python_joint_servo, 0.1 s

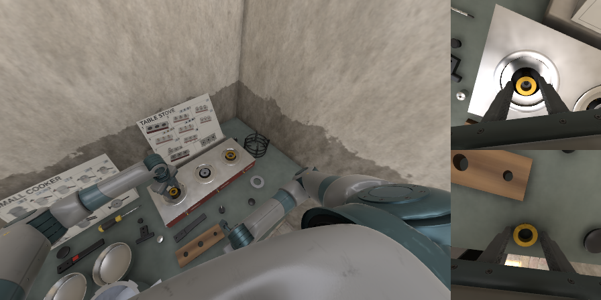R joints 30 31 -107 126 21 -89 88, 182 -105 18, 0 0 -100, 30 -95 0, 65. L joints 50 29 -80 100 54 -85 117, 519 116 98, 0 0 -100, 74 -67 0, 55. Torso joints 935. Base. Camera 126 -27 853, 58 -22 -78, -35 -94 0
right.servo_j([0.531, 0.537, -1.867, 2.206, 0.366, -1.555, 1.527])
right.gripper.move(0.065)
left.servo_j([0.877, 0.507, -1.405, 1.742, 0.948, -1.489, 2.042])
left.gripper.move(0.055)
torso.move(0.935)
base.move(0.000, 0.000, 0.000)

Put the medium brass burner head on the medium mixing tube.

right.servo_j([0.530, 0.536, -1.867, 2.204, 0.367, -1.553, 1.527])
right.gripper.move(0.025)
